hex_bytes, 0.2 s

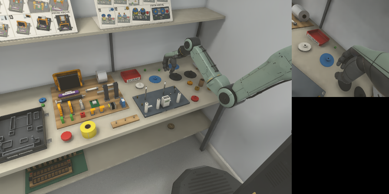R 190 647 1000, 0 100 -1, -55 1 84, 22, tips 19 35 149, 31 77 150, 8 76 150, -13 49 80. Base. Camera 747, 4 67 75, 100 -6 0

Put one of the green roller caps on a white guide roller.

76BA3F8608067F8836CF5800800800800800800800800800800800800800800800
